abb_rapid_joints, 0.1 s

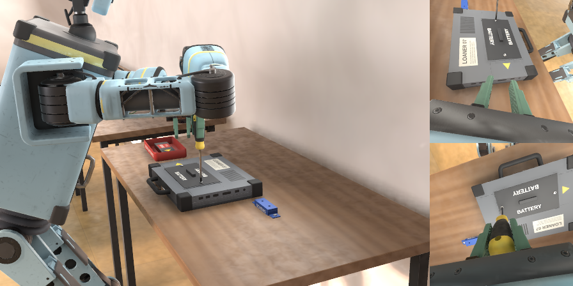R joints 113 17 -82 110 -85 98 -95, 389 -19 201, -4 -1 -100, -14 99 0, 32. L joints 57 76 -45 111 -56 69 -80, 381 280 119, -11 -76 -64, -99 15 -1, 30. Torso joints 431. Base. Camera 172 -1446 584, 18 94 -28, 98 -20 -5
T_ROB_R: MoveAbsJ [113.5,17.3,-81.9,110.0,-85.2,98.0,-94.8], vmax, fine, tool0;
T_ROB_R: g_MoveTo 32.5;
T_ROB_L: MoveAbsJ [56.6,75.9,-44.5,111.5,-56.0,69.1,-80.1], vmax, fine, tool0;
T_ROB_L: g_MoveTo 30.1;
Set_torso [431.0];
Set_base [0.0,0.0,0.0];

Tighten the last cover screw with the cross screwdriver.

T_ROB_R: MoveAbsJ [113.6,18.1,-83.0,110.6,-85.4,95.7,-65.1], vmax, fine, tool0;
T_ROB_R: g_MoveTo 0.2;
T_ROB_L: MoveAbsJ [56.4,75.7,-44.7,111.3,-56.1,69.1,-80.2], vmax, fine, tool0;
Set_torso [432.2];
